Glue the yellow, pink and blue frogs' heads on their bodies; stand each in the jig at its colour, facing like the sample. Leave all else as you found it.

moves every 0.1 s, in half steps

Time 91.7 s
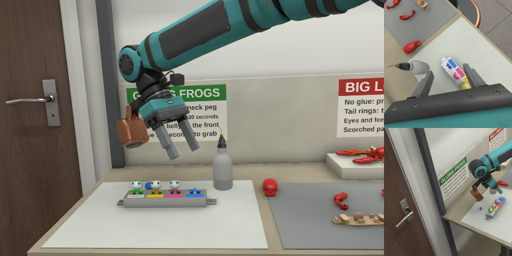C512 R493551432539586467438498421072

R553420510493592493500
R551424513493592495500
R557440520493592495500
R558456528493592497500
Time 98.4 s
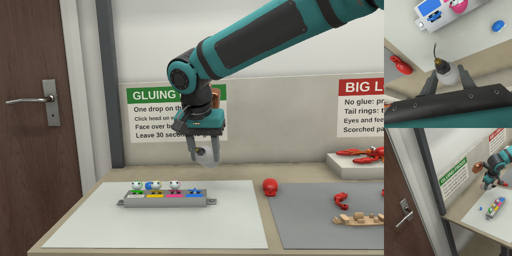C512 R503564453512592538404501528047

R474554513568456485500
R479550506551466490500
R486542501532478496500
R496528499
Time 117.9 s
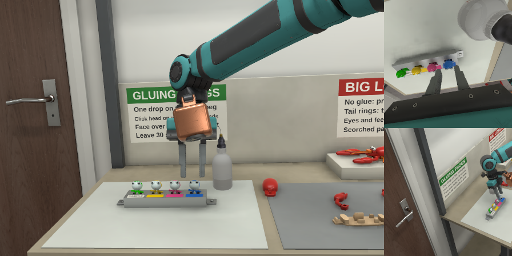C512 R495565429495595469599501489031

R477450484500580500500
R474468481500590500540
R476480480498596500540
R475486478498596502540
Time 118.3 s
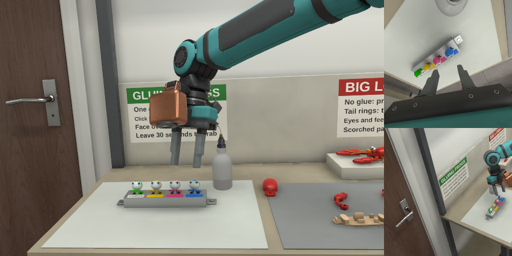C512 R490559426483595474584500445056

R475486478498598502540
R474488479500596502536
R474488479500598502500
R474488479500596502500
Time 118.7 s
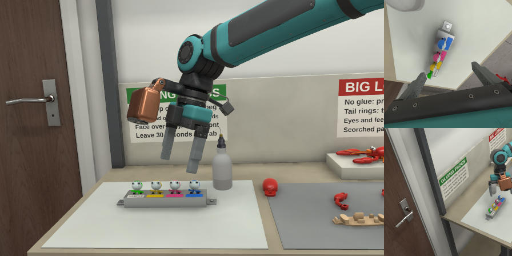C512 R486557423472595486544500410110

R475490478500596502500
R476490480501596504500
R479494484501598504500
R479494486501598504500
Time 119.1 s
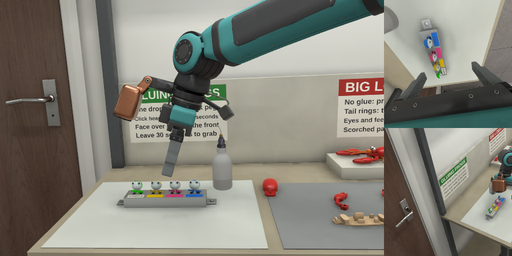C512 R482556420468595503492500400110

R481496487501596504500
R481496487501594504500
R484498489501582504500
R488496490502566502500
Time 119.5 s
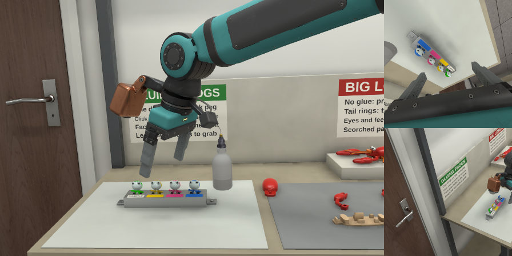C512 R479556419472594517448500415110

R493496493502544502500
hold
R499498496500510500500
hold
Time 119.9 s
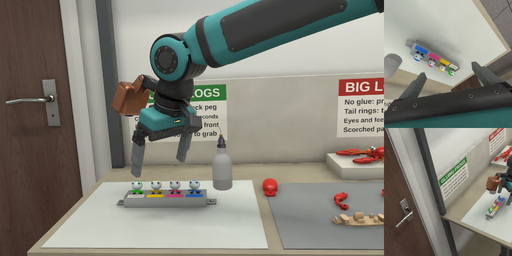C512 R478555418476594525428500430110

hold
hold
hold
hold
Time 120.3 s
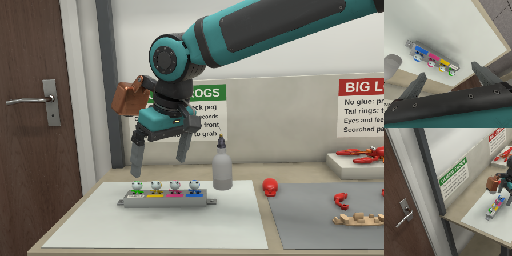C512 R478555418477594524428500430110

hold
hold
hold
hold
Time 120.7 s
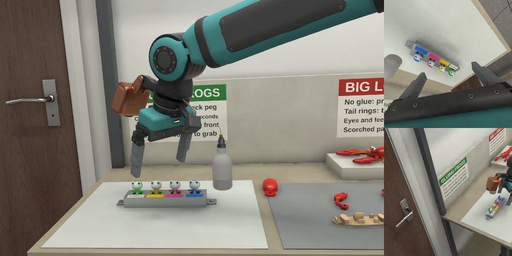C512 R478555417477594524428500430110

hold
hold
hold
hold
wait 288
done
